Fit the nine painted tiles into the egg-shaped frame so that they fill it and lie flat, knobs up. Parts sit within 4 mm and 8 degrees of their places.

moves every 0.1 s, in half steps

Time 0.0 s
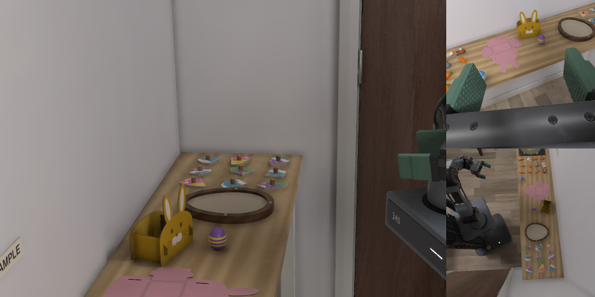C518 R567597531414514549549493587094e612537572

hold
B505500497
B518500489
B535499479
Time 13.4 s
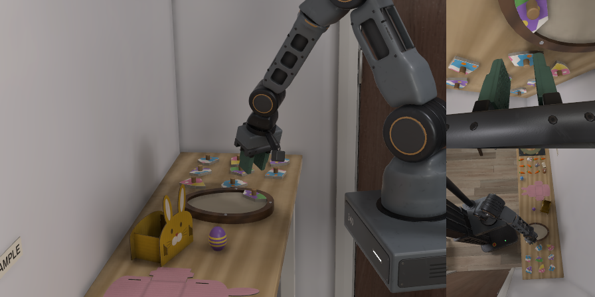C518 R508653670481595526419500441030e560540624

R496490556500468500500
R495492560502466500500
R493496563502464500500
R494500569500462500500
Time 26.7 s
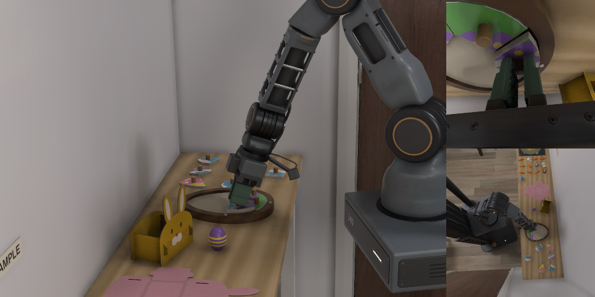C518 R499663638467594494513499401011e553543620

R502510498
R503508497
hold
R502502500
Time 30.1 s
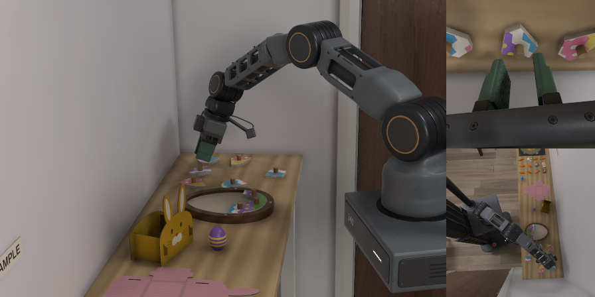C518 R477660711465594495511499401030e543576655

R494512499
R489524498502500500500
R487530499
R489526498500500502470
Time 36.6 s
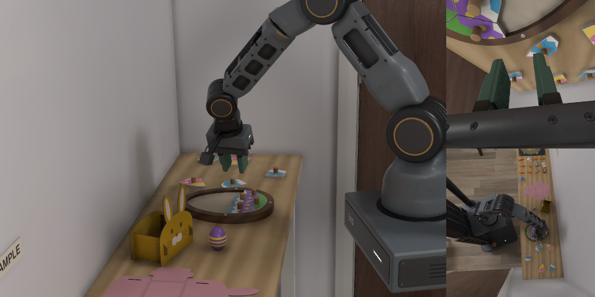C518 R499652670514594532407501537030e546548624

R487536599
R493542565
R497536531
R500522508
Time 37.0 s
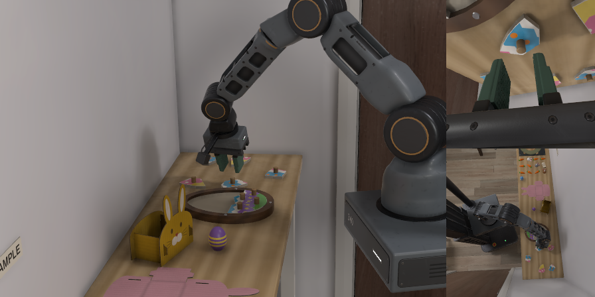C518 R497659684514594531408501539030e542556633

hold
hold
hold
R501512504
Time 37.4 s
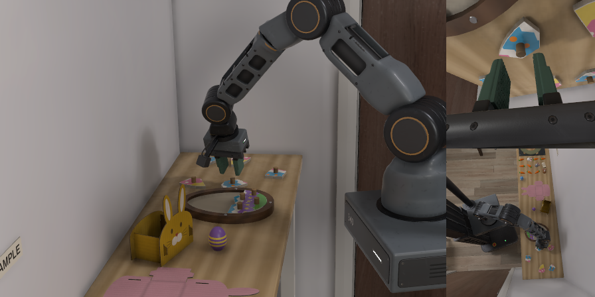C518 R497660685514594531408501539030e541556633

R502526508
R502532510
R504528509500500502470
R503520505
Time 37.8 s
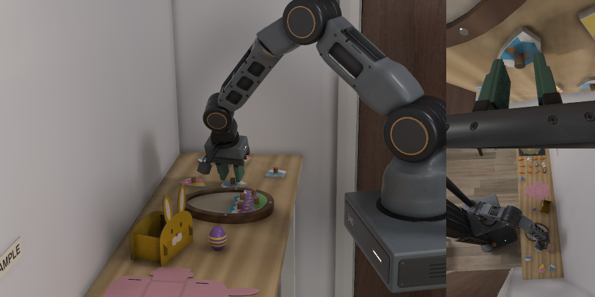C518 R497665686514594531408501539030e540560635

R503512503500500500500
hold
hold
hold
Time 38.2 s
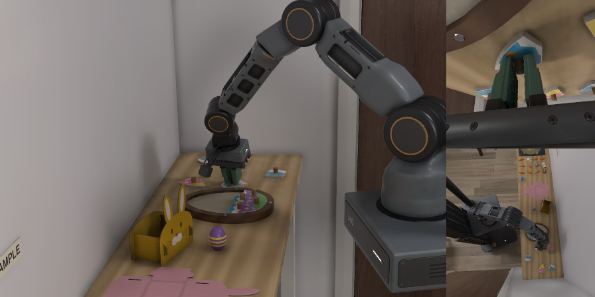C518 R498667687514594531408501539012e539560636

hold
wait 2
R500484498500496500500
R499470496500488500500
R496460491500464500500
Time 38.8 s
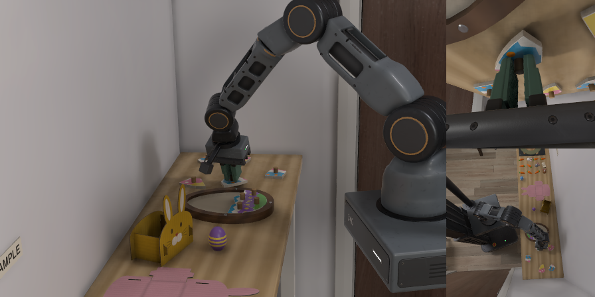C518 R498664686512594532406500535011e541558635

R494462483500442500500
R493466479500428500500
R493474477500422500500
R493482477500422500500
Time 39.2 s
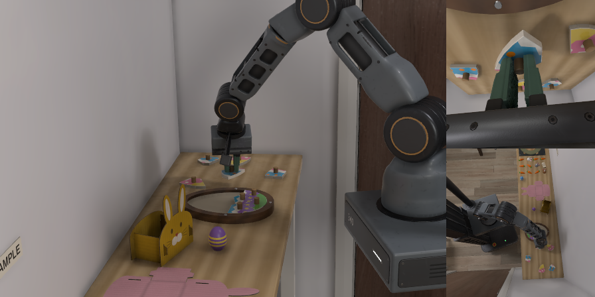C518 R496657682496594534401500488011e547551631

R493486477500426500500
R493488479500434500500
R494492483500440500500
R497494484500446500500
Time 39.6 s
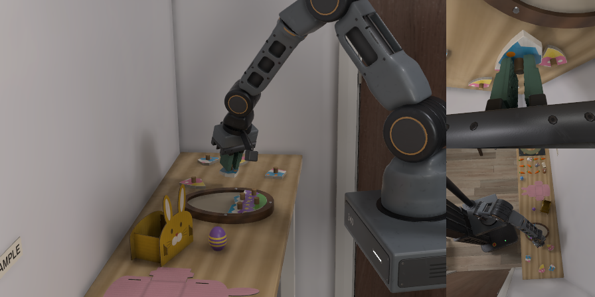C518 R495655678481594528418500443011e551547629

R497496484500450500500
R498496482500452500500
R499498484500452498500
R497498484500452500500
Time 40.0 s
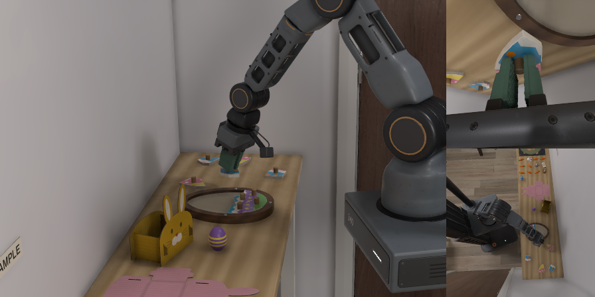C518 R494654674472594519442500418011e553546629

R497498484500450500500
R498498480502448500500
R498498480502442500500
R497502476500434500500
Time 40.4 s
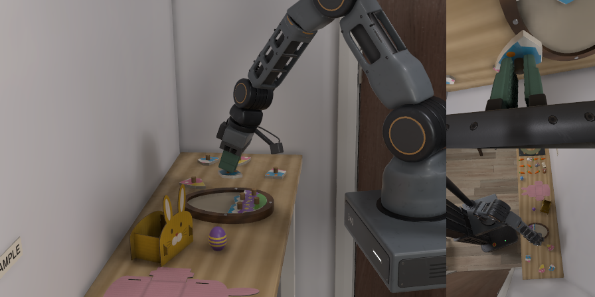C518 R494654671467594508477500403011e554545629

R497504476500428500500
R498506472500424500500
R500508471500422500500
R500516473500422498500
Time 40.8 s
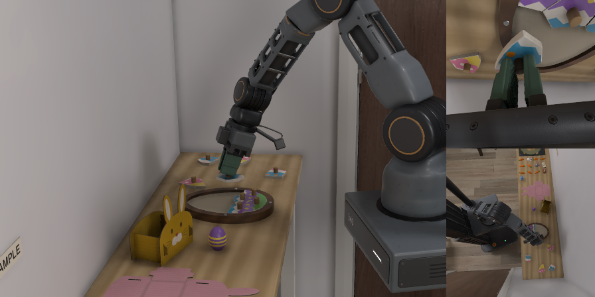C518 R493655665468594489529499404011e553547632

R501522475500430500500
R500526482500450500500
R500526490500472500500
R501516496
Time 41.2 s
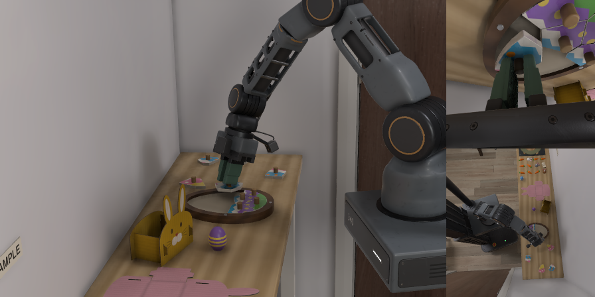C518 R493660661474594478562499422011e550551635

R502506500500498500500
hold
hold
R498502502
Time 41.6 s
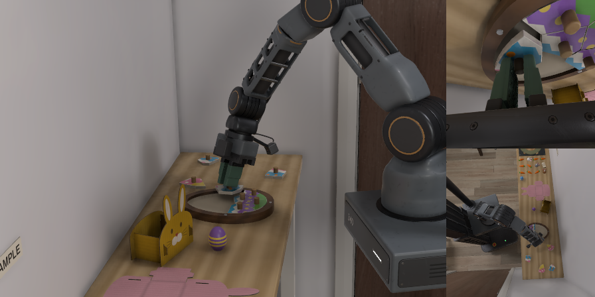C518 R494661661474594478563499422011e549551635

R498506502
R500510502
R500512500
R502512500
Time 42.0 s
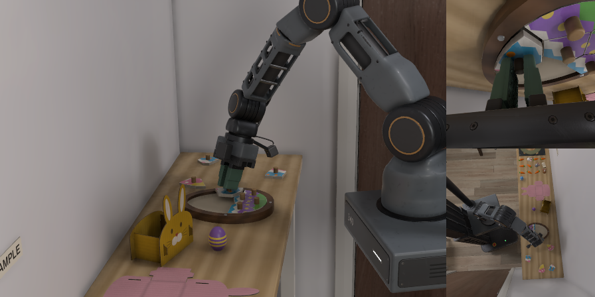C518 R494663661474594478563499422011e548552636

R502510502
R502506502
R502504502
hold
hold
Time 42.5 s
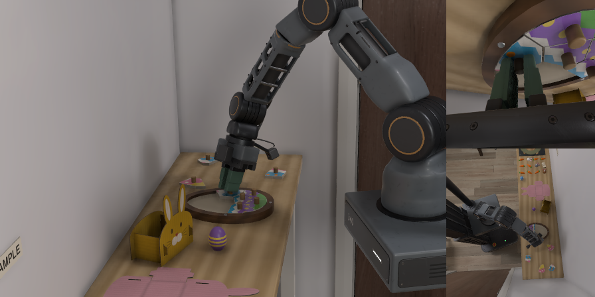C518 R494664662474594478563499422011e548553636

hold
R500502500500498500511
hold
hold
hold
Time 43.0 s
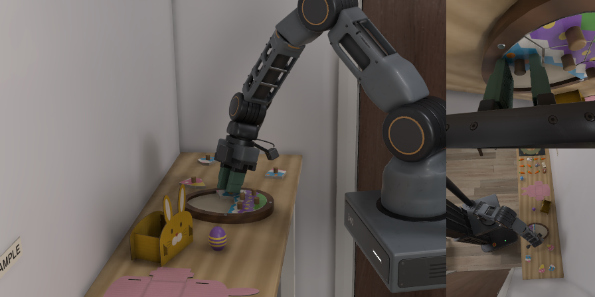C518 R494664662474594477564499423022e548553636

hold
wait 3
R501484504500500500508
R500466510500502500500
R487444534500504500500
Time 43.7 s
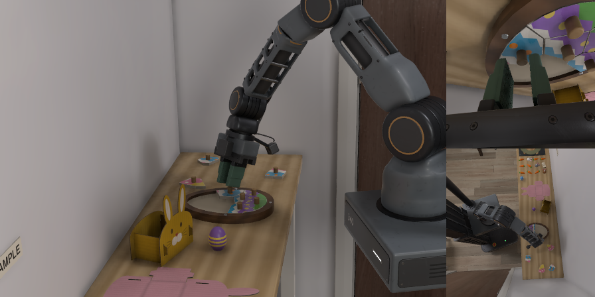C518 R494660663474594478563499422027e549552636

R468436562500506500500
R445452587498510502500
R429480597498512502500
R424514594498512502500
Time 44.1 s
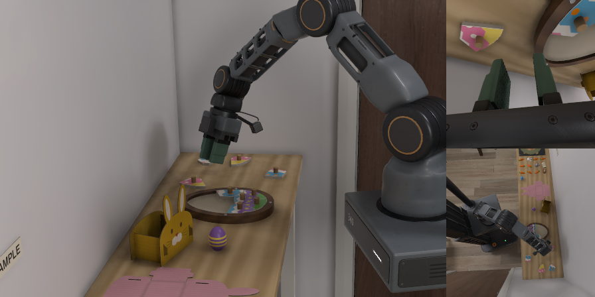C518 R482652681472594479557499418030e547557641

R431536580498510502500
R453542549
R474538520
R490524502
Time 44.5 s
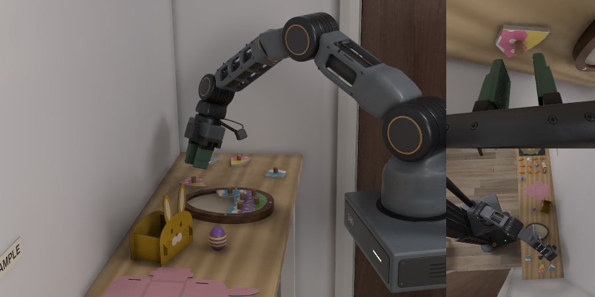C518 R473659690470593479555499416030e541571648

hold
hold
hold
R495512497500502500500
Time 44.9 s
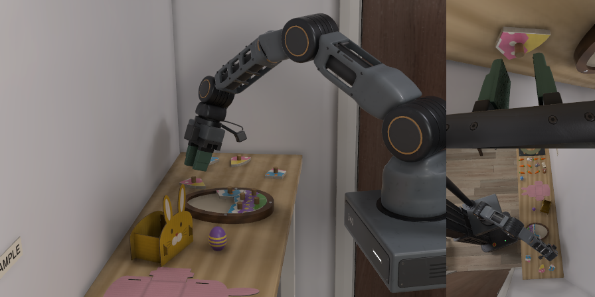C518 R473660690470593479555499416030e540572649

R493524495
R490532494
R490528494502500500470
R493520495
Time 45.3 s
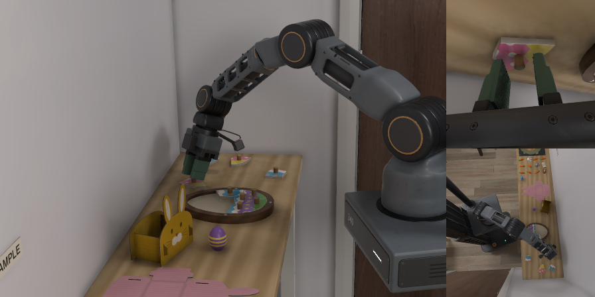C518 R471666689470593480554499416030e538575649

R497510497
R500504500
hold
hold
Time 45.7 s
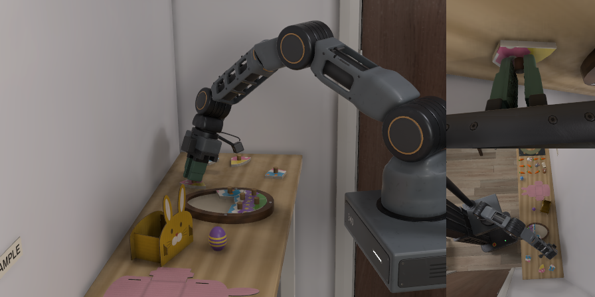C518 R471667689470593480554499416011e538576649

R500500500
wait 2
R500484498500504500500
R501468496500512500500
R503454485500536500500
R507454474500560500500
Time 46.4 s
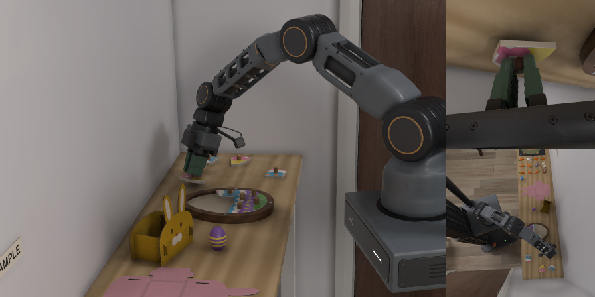C518 R471661688468593484544499410011e539570647

R509460465500576500500
R510470463500578500500
R509480467500576500500
R508486470500570500500
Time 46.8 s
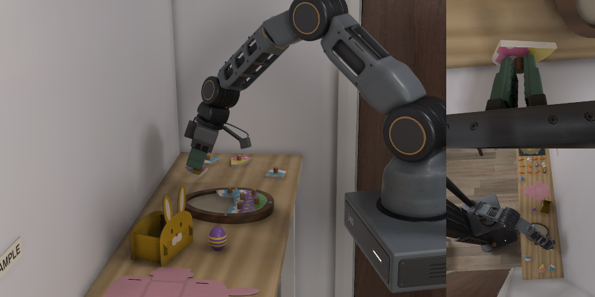C518 R474655680465593504490500400011e543557637

R509490474498562500500
R509492476498556500500
R508494478500552500500
R505496476500550500500
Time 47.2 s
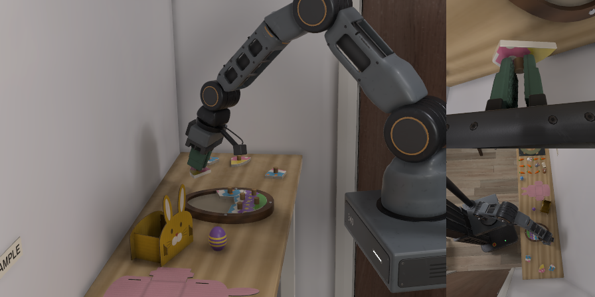C518 R475653675469593518451500413011e544552630

R508498478500550500500
R510500479500550500500
R509500478498552500500
R511502473498556500500
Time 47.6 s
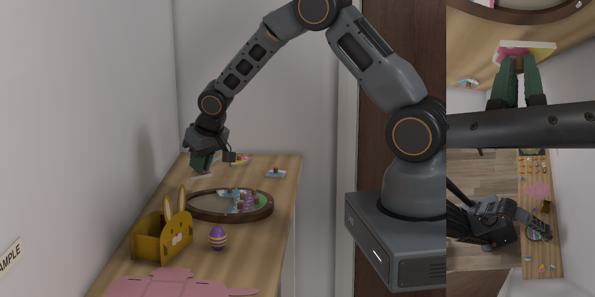C518 R477653671477593528423500436011e544551626

R512506471500562500500
R514510468500568498500
R513518466500572498500
R513524466500568500500
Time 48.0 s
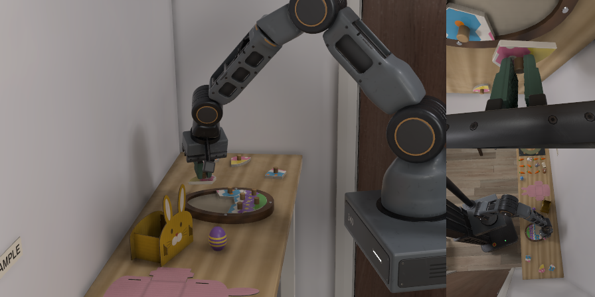C518 R480655664493593535403501477011e540552622

R511530475500550500500
R507530486500528500500
R501520496500512500500
hold
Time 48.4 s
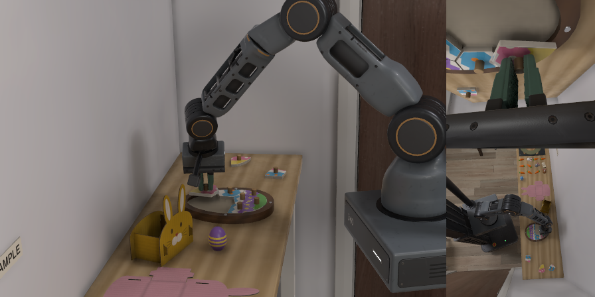C518 R481660661502593536400502502011e536555621

hold
hold
R500502500
R500504498
R500508498
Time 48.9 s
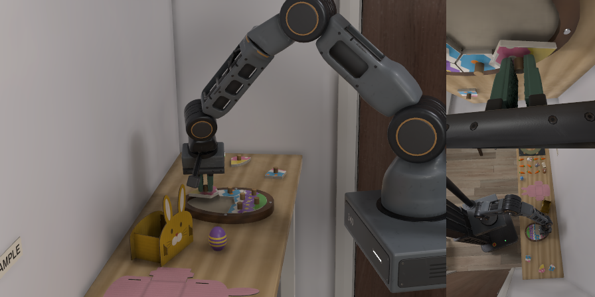C518 R481661661502593536400501502011e536555621

R500512500
R500512502
R501510504
R501508504
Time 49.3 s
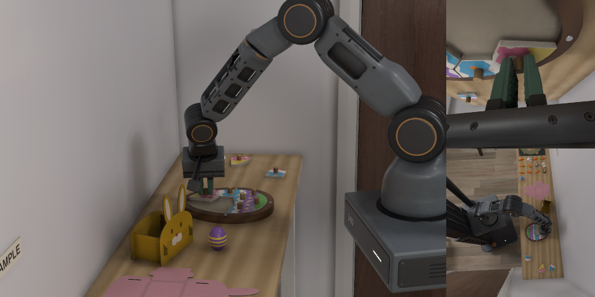C518 R481663661502593536400502502011e535556621

hold
hold
R500502500
hold
hold
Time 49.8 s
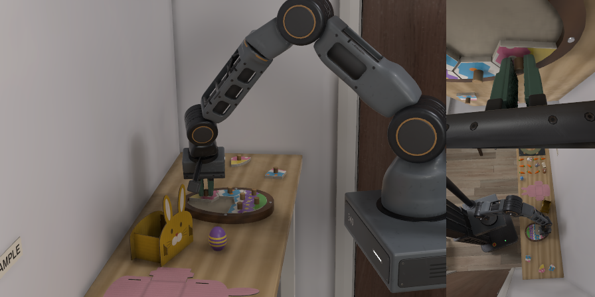C518 R481664661502593536400501502011e535557621

R500502500498500500511
hold
hold
hold
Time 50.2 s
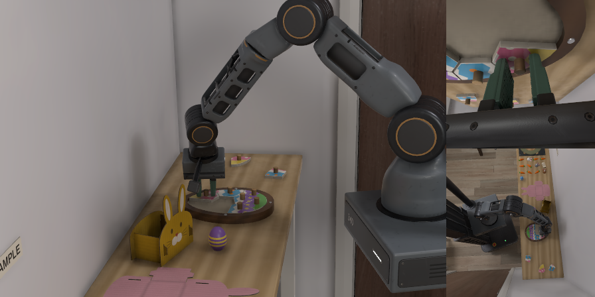C518 R481664661502593535400501502022e535557622

hold
hold
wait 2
R502484500500500500508
R506468501
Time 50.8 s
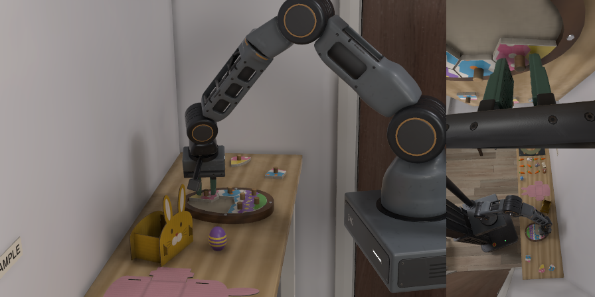C518 R481662661502594535400501502022e535556621

R529450518
R554446542500498500500
R577454563500496500500
R586470576498496500500
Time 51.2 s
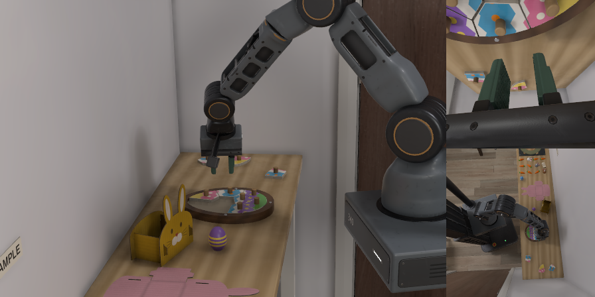C518 R494652670501594535400501500030e545548623

R591486583498496500500
R592496585
R590504585500498498500
R588512585500496498500
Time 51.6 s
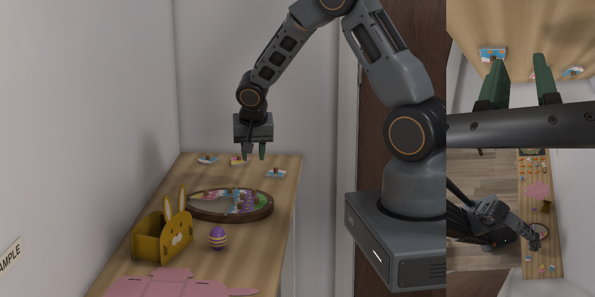C518 R512652688500594534400501498030e555545629

R583524580
R570534571500498500500
R545536550
R522532526
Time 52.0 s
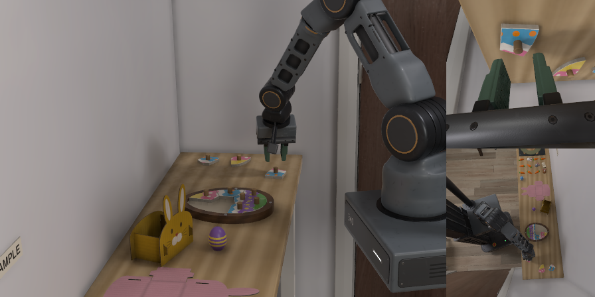C518 R525658701499594533400501496030e559548639

R506518509
R500506502500500500500
hold
hold
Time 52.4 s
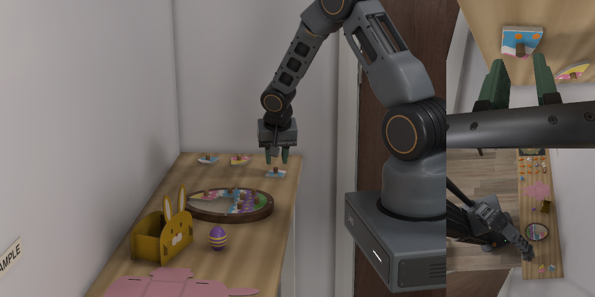C518 R525660701499594533400501496030e559549640

R499514504
R500526508
R500532510
R498528511500500500470
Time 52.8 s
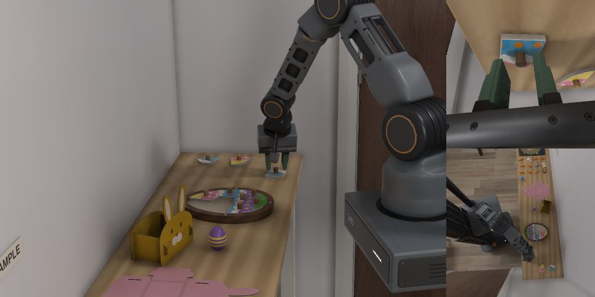C518 R525665703500594533400501496030e557552643

R499520506
R500512502
hold
R500500500
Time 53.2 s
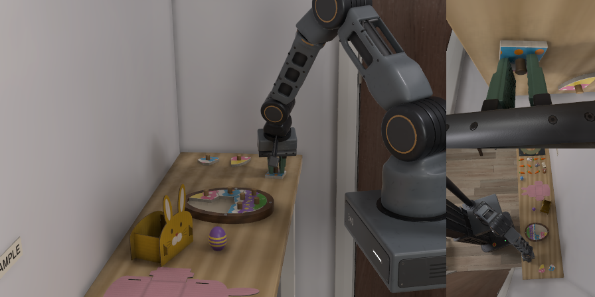C518 R525667703499594533400501496013e556554645

hold
hold
hold
hold
R498484498500498500500
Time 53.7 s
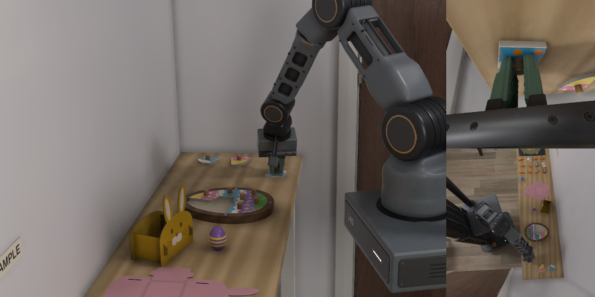C518 R525667703500594533400501496011e556554645

R494466491500492500500
R478448464500472500500
R459442433500452500500
R442448410500434500500
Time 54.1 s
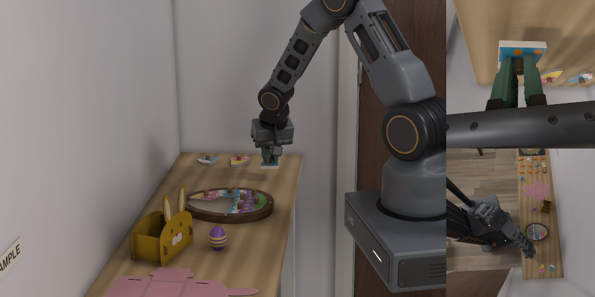C518 R519656694491594532404501472011e559547637

R435460397500424500500
R435474395500422500500
R436484395500424500500
R437492397498426500500
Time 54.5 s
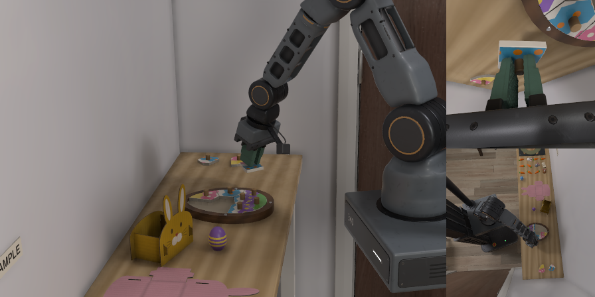C518 R506651672476594523433501426011e560541626

R439498399498426500500
R438504395498424500500
R438512393498422500500
R438526395498424500500
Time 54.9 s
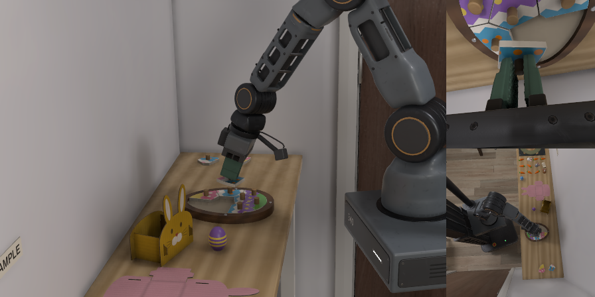C518 R493653651468594506481500402011e557541620

R445538405500432500500
R464542438500456500500
R484536473498480500500
R496522493498494500500
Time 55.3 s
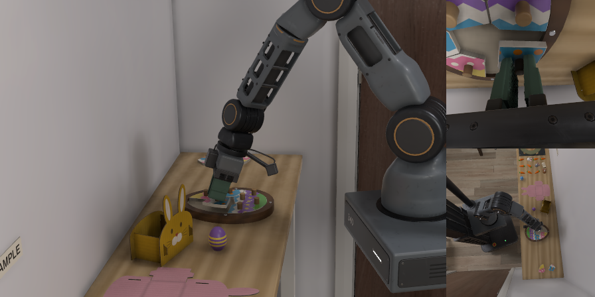C518 R487660640467594497508499400011e549545620

hold
hold
hold
R500504502
R500506502500498500500
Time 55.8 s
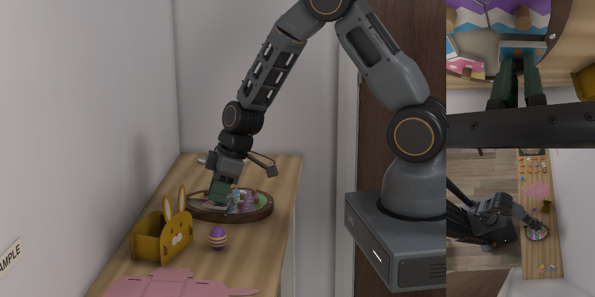C518 R487661640467594497508500400011e548545620

R500510502
R500512500
R502512498
R502510498
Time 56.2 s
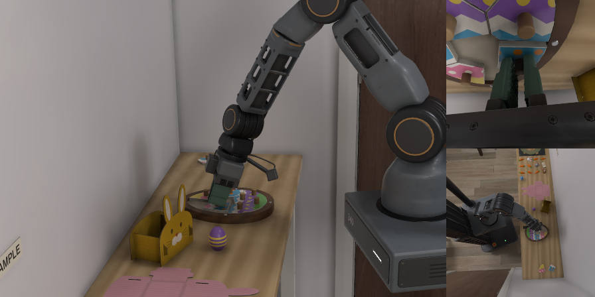C518 R487663640467594497509500400011e547547621

R502508498
R502506498
hold
hold
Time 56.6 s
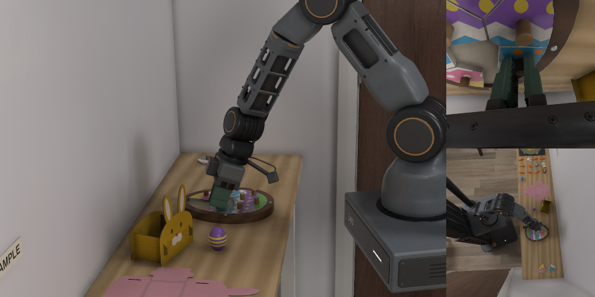C518 R487664640467594497509500400011e546547621

hold
R500502500500500500511
hold
hold
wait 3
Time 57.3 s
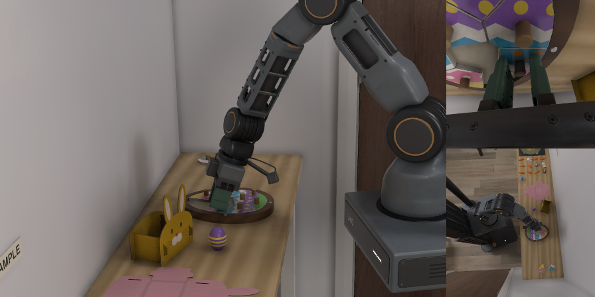C518 R487664640467594497509499400022e546547621

hold
hold
R502486502
R506470511500502500508
R515454542500508500500
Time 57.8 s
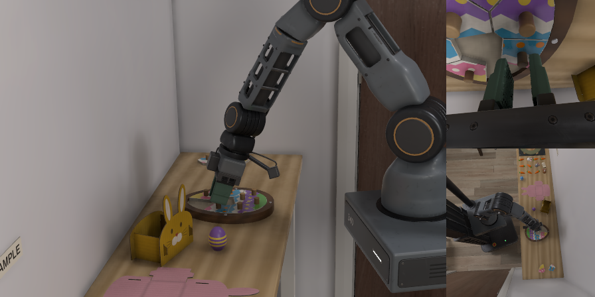C518 R488660641467594497508500400022e548545620

R520452575500514500500
R522458604500518500500
R523470618500520502500
R525480626500522502500
